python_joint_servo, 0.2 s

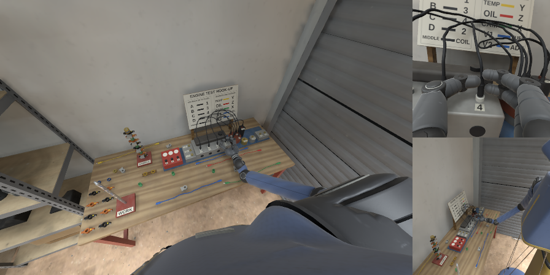R joints 4 42 -47 83 44 2 134, 794 -431 122, 100 0 1, 0 -100 5, 5, tips 0 -13 159, 15 11 160, -15 17 160. Torso joints 926. Base. Camera 128 -34 1011, 62 -21 -75, -33 -94 0
arm.servo_j([0.077, 0.736, -0.815, 1.450, 0.768, 0.035, 2.338])
arm.gripper.move(0.005)
arm.move_thumb(0.000, -0.013, 0.159)
arm.move_index(0.015, 0.011, 0.160)
arm.move_middle(-0.015, 0.017, 0.160)
torso.move(0.926)
base.move(0.000, 0.000, 0.000)

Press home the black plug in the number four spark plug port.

arm.servo_j([0.078, 0.731, -0.814, 1.441, 0.768, 0.041, 2.340])
arm.move_thumb(0.000, -0.015, 0.159)
arm.move_index(0.015, 0.006, 0.160)
